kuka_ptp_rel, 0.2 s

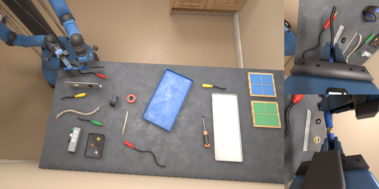R joints -39 -1 110 -56 -51 -41, 567 -14 152, 98 -6 -21, 21 7 97, 20. L joints -12 31 93 7 -108 -106, 628 75 139, 25 -16 -95, 82 -49 30, 17. Torso joints 631. Base. Camera 1280 -8 1297, -23 19 -95, 65 76 -1

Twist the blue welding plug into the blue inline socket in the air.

R: PTP_REL {A1 -0.17, A2 0.41, A3 -0.58, A4 -0.23, A5 -0.05, A6 0.29}
R: GRIP(0.1)
L: PTP_REL {A1 0.00, A2 0.02, A3 -0.07, A4 0.00, A5 0.03, A6 0.00}
L: GRIP(0.0)
